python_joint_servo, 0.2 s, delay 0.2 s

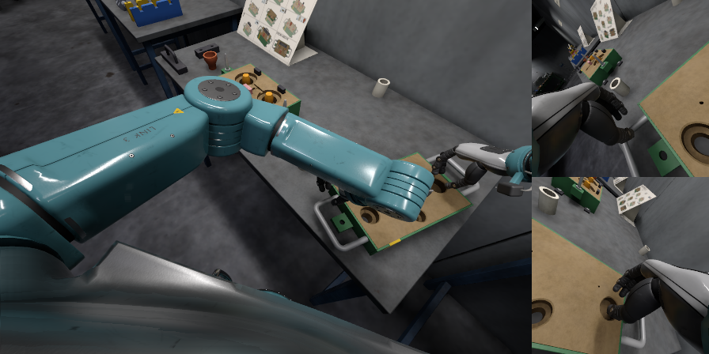R joints 85 66 -95 98 77 -38 10, 536 -318 86, 1 2 -100, 90 44 2, 26, tips 15 26 124, 24 68 126, 6 68 125. L joints 83 -9 -99 89 53 -111 137, 411 -54 74, 0 1 -100, -77 -64 0, 27, tips 15 -25 125, 24 -68 125, 6 -68 125. Torso joints 333. Base. Camera 126 21 526, 52 17 -84, 30 -95 0
right.servo_j([1.478, 1.144, -1.651, 1.702, 1.345, -0.665, 0.182])
right.gripper.move(0.026)
right.move_thumb(0.015, 0.026, 0.124)
right.move_index(0.024, 0.068, 0.126)
right.move_middle(0.006, 0.068, 0.125)
left.servo_j([1.445, -0.157, -1.736, 1.557, 0.919, -1.941, 2.389])
left.gripper.move(0.027)
left.move_thumb(0.015, -0.025, 0.125)
left.move_index(0.024, -0.068, 0.125)
left.move_middle(0.006, -0.068, 0.125)
torso.move(0.333)
base.move(0.000, 0.000, 0.000)

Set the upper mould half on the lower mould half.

right.servo_j([1.407, 1.124, -1.536, 1.305, 1.922, -0.786, -0.681])
right.move_index(0.024, 0.068, 0.125)
left.servo_j([1.417, -0.158, -1.741, 1.548, 0.885, -1.933, 2.390])
left.move_middle(0.006, -0.067, 0.125)
